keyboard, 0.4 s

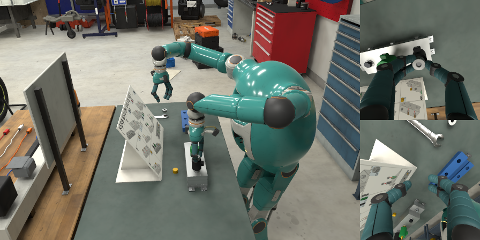R -114 652 1398, 0 100 -1, 76 0 65, 34, tips 0 -26 145, 12 25 147, -12 25 147. L 40 696 947, -1 100 1, -23 0 -97, 18, tips 0 18 145, 12 -17 147, -12 -18 147. Base. Camera 830, -2 49 87, 100 4 0

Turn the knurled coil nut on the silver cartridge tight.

R> x1 L> a1 f1 w1 e50 x15 thumb 0 -4 -2 index 0 1 0 middle 0 2 -1
